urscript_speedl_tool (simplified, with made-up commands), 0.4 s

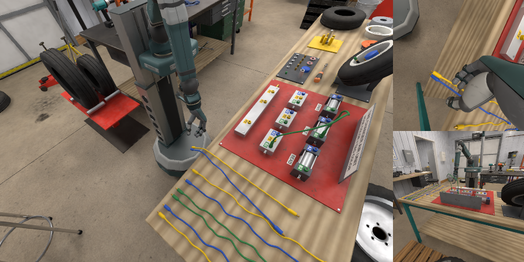R -72 667 521, -40 72 -56, 76 60 23, 27, tips 15 25 124, 24 68 125, 6 68 125. Base. Camera 1570, -7 78 62, 100 8 0

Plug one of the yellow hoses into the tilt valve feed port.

speedl(in_tool([0.024, 0.042, 0.051, 0.00, 0.00, -0.01]), a=5)
rq_move(181)
set_thumb([0.000, 0.000, 0.000])
set_index([0.000, 0.000, 0.000])
set_middle([0.000, 0.000, 0.000])
set_base([0.000, 0.000, 0.000])
